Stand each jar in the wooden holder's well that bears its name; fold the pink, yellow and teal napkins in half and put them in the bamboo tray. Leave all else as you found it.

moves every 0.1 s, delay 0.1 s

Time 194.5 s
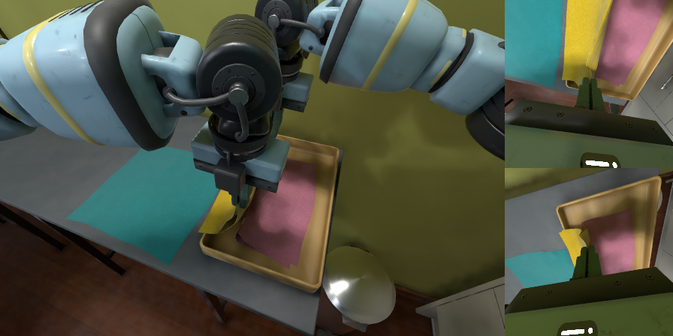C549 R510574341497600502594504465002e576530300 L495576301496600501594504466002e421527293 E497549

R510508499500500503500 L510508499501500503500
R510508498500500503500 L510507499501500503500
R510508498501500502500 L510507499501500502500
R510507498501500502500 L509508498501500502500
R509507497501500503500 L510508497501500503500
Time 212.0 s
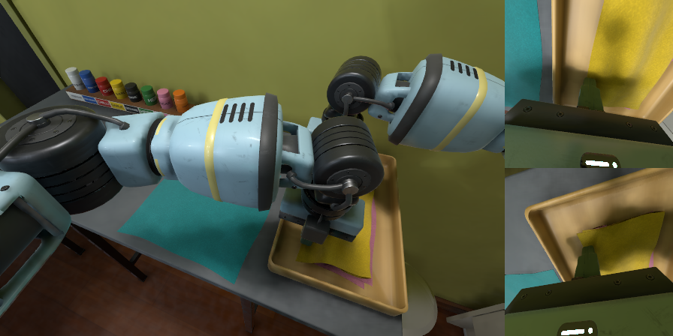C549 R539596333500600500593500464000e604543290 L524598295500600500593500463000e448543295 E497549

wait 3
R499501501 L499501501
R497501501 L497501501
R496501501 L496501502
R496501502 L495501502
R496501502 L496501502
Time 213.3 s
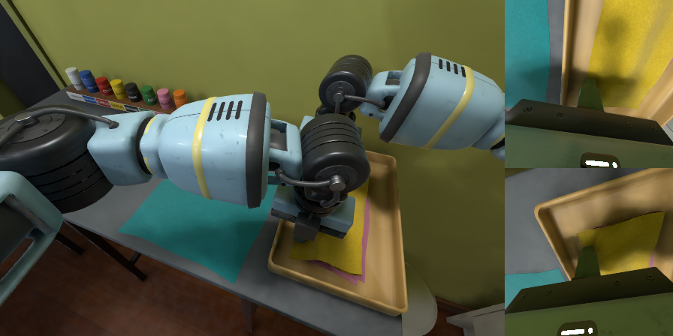C549 R536596334500600500593500464000e601543292 L521598296500600500593500463000e445543295 E497549

R496501502 L496501502
R495501502 L496501502
L496501501
hold
hold
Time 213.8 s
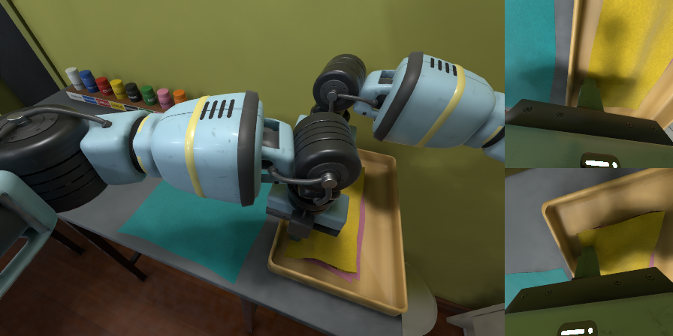C549 R534596335500600500593500464000e599543293 L519598297500600500593500463000e443543295 E497549

hold
R499496500 L500495500
R499489500 L500489500
R499482501 L500482500
R499479501500500500510 L498479500500500500510
R495480500500500500507 L495480500500500500507
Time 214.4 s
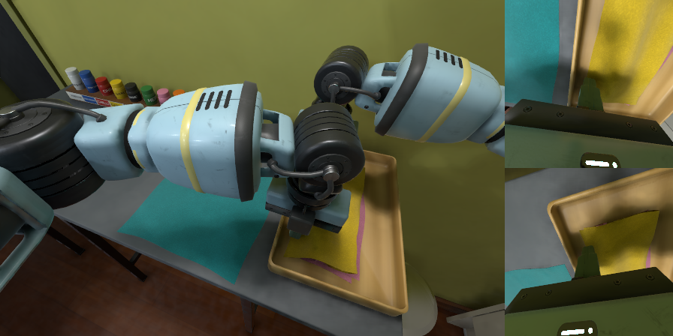C549 R534591335500600500593500464000e599541293 L519594297500600500593500463000e443541295 E497549

R492483500499501500509 L491483500499500500509
R487487500 L487487501
R484490501500500500508 L483490500500500500507
R480493501 L479494500
R477496500500501500507 L477496500500501500507
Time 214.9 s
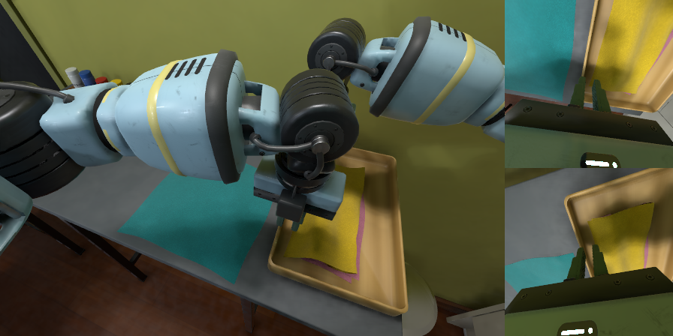C549 R529583335500600500593500463016e594537295 L513585297500600500593500463015e437536295 E497549

R476497500 L476497500
R477497501500501500507 L476497500500501500508
R477497501 L475497499
R477498500500501500506 L476497499500500500505
R478497500 L478497500
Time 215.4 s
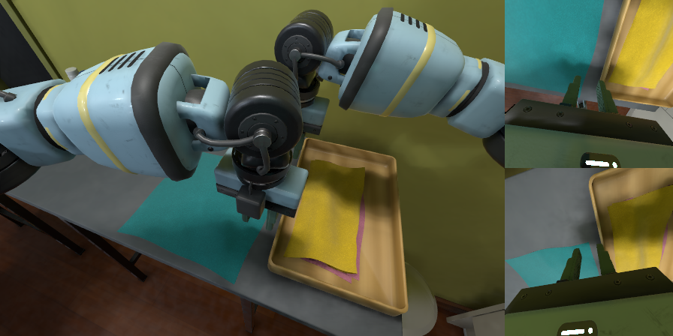C549 R517581336500600500593500462030e583536298 L501583297500600500593500462030e424536294 E497549

R481497501500500500503 L481498501499501500503
R485498501 L484498500
R489499500 L488499500
L494499500
hold
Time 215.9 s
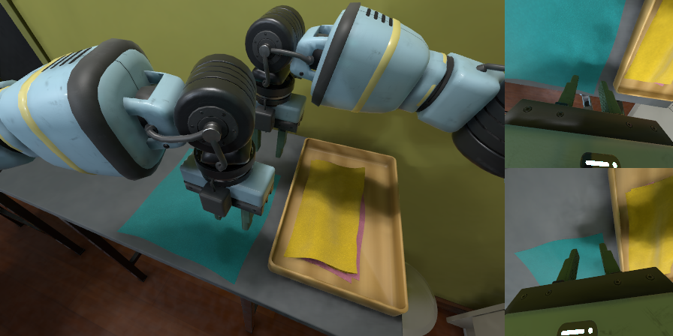C549 R507580336500600499592500462039e575535300 L491582297501600499592499461038e415536292 E497549

hold
R500500500
hold
hold
R505500499500499500500 L500500500500499500500
R510500497500497500503 L500500499500497499503
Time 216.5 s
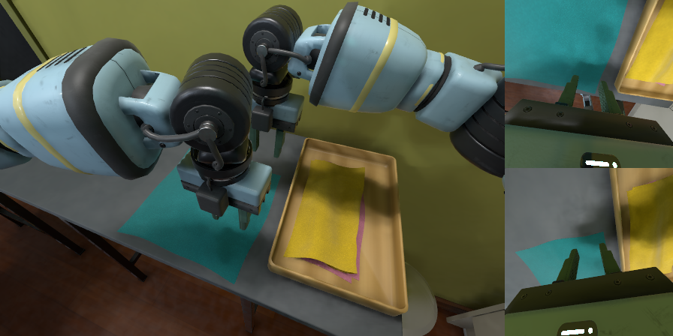C549 R507580336500600500592500462039e575535300 L491582297500600499592499461038e415536292 E497549

R515500494500494500500 L500500499500496499500
R520500492500491500500 L500500499499495498504
R525499491500489500500 L500500499498493498500
R529499490500488500505 L500500498498492497500
R532499489500487500500 L500499498499491497500
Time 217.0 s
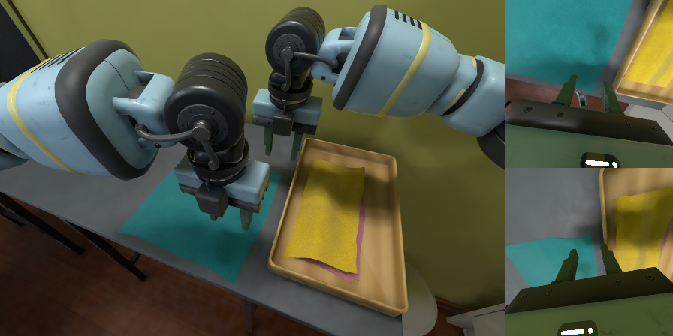C549 R516580333500600500597500474042e584536298 L491582296503600498595497469044e413537292 E497549

R533500488500486500503 L500499499499491497506
R530500488500487500500 L501500500498491497500
R528500488500487500504e528498487 L502500501497490497505
R524500488500487500500 L504500503497489497500
R521501489500488500503 L506500504497488497505
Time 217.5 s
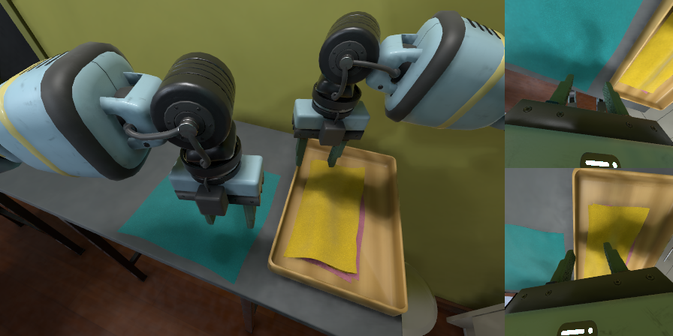C549 R532580326500600501600500498054e601536292 L491582296509599496599490486055e411539291 E497549

R517502489499489500500 L507501505496488497500
R515501489499489500504 L508500507495488497505
R514501489500488499500 L509500507495487496500
R514502489500488499504 L509500507495486496505
R513502489500488500500 L509501507495486497500e500501500
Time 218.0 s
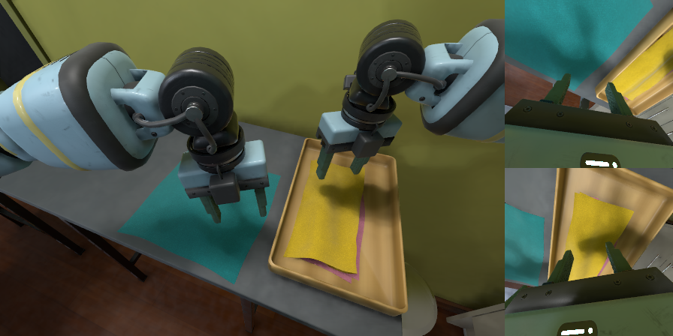C549 R542580320500600500598500520061e610537286 L495582299517598491598484510065e411541291 E497549

R513501490500489500503 L509500507495487497505
R514501489500488500500 L509500507495487496500
R514502489499488500504 L509501506495487496505
R514502489499488500500 L508500507495486497500
R514501489500489500503 L509500507495487497505
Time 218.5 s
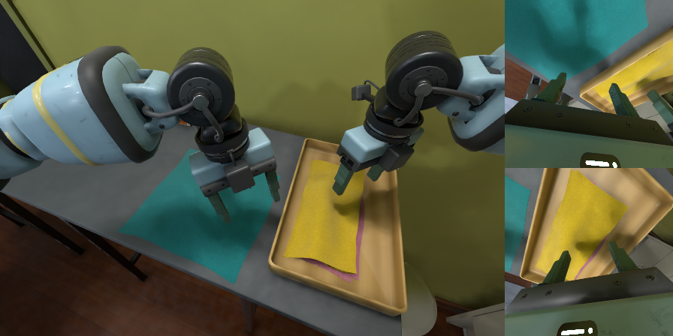C549 R549582314500600500591500542072e618538280 L500582303526596487591480536080e412543291 E497549

R513501489500489500500 L509500508495487496500
R512502490500489500504 L510501507495487497504
R509502491500489500500 L511502508495488498500
R507503491500489500500 L513502508495488498504
R503503492500489500500 L515503507495488498500
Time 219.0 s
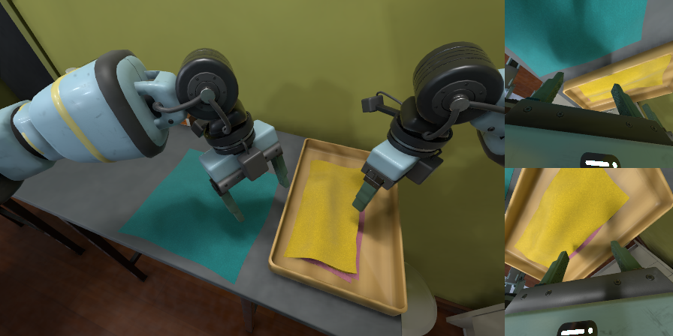C549 R556583309500600500580500560079e624539274 L505583307534593485578481559089e414545292 E497549

R500503493500489500506 L517505507494488499504
R498504494500488500500 L518506507494488500500
R497504494500488500500 L519505507494487500504
R497504494500488500500 L519505507493487499500
R497504494500488500505 L518505508493487499503
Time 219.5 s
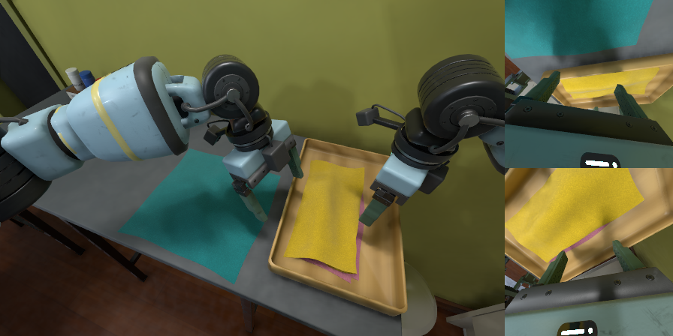C549 R556584305500600500566500576085e625540273 L514585311539590483562487577101e421547293 E497549

R497504495500489500500 L517505507494488500500
R497503495500490500500e499498501 L516505506495489500503
R497503496500491500500 L515504506495491500500
R498502496500493500503 L513503505496492499500
R498502496500494500500 L511502504497493499500
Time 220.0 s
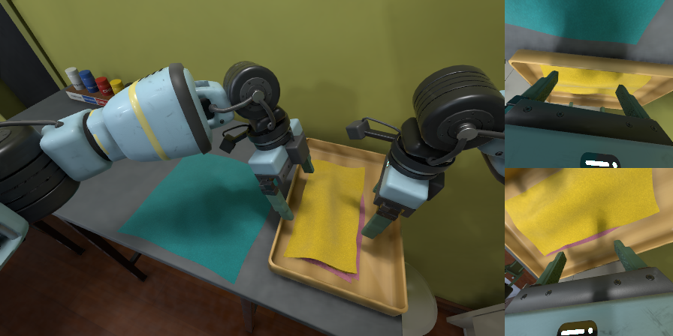C549 R554586302500600500549500587090e625540273 L523587314544588482545497589107e429549294 E497549

R498502497500495500500 L509503503497494500503
R499502498500496500500 L506502503498496500500
R500501499500497500500 L504501503498497500500
L503500501
hold
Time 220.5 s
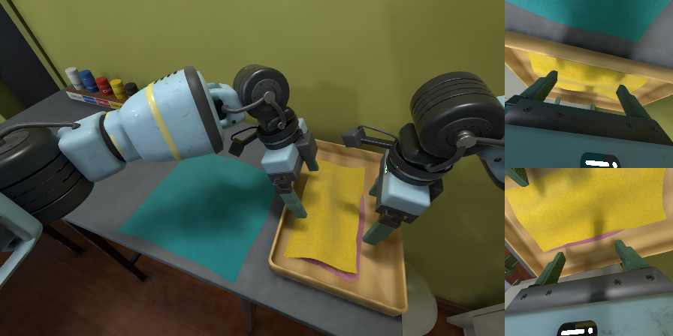C549 R554587301500600500541500591093e625540273 L527589316546587481536501593110e433550294 E497549

R500500500
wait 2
R500502498500501500488 L500502500
R500505496499502500476 L500505500
R501506495499502500500 L500506500501500499500
R501506496500502500486 L500506501
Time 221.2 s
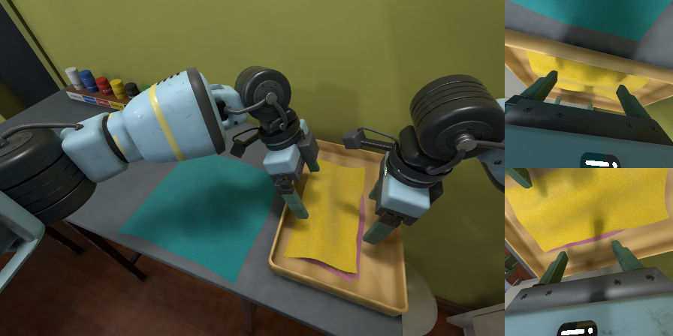C549 R554588300500600500542500591076e625541273 L528589316546587481535501594110e433551294 E497549

R501506496500502500500 L500506500
R500507497 L501506499
R500507499500501500500 L501506499
R500507500 L500507500
R500507500 L500507501
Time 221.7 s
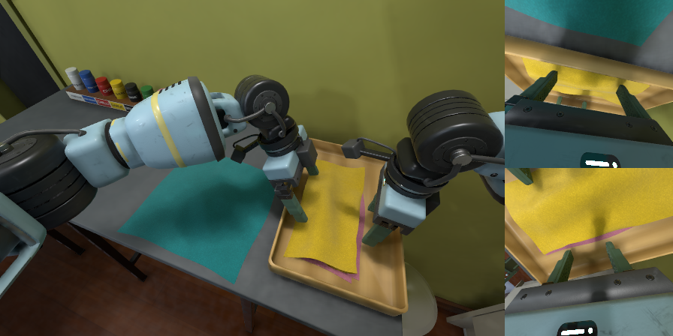C549 R554591298500600500545500589062e626542272 L528593316547587482535500594110e433553294 E497549

R499507500 L500505501
L500503500
R500501500
hold
hold
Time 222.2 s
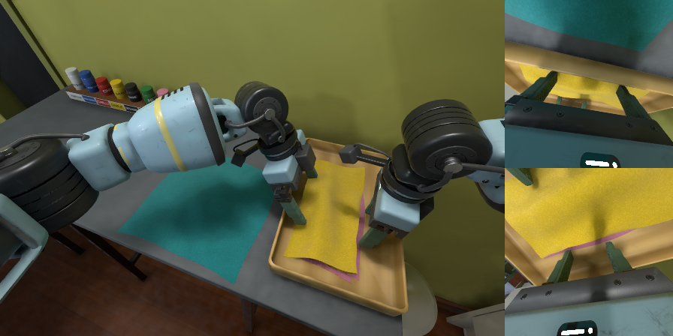C549 R554594298500600500545500589062e626544272 L528595316547587482535500594110e433554294 E497549

L501500500
R500501500 L503501499
L503501499
R500501500 L502501499
R500501500 L501501500
R500502500
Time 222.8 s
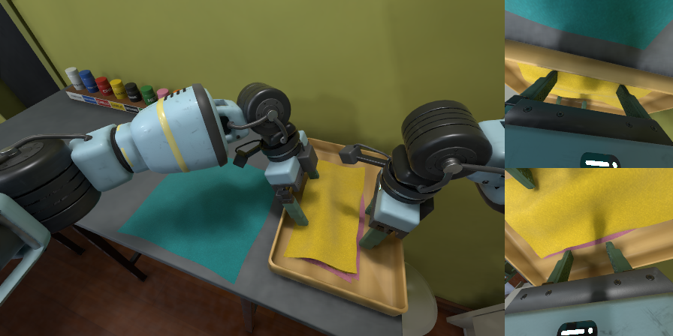C549 R554594298500600500545500589062e626544272 L529595316547587482535500594110e434554294 E497549

L500502499
R500501500 L501502499
R500501500
L501501500
R500501500
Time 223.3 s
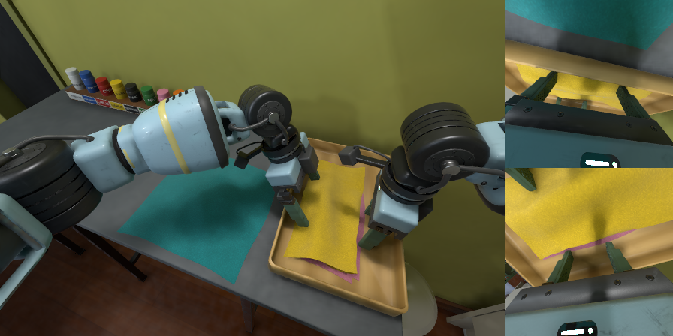C549 R554595298500600500545500589062e626544272 L529596315547587482535500594110e434554294 E497549

R500502500
R501502499 L500501500
R502501499 L501502500
R502501499
R502501499 L501501499
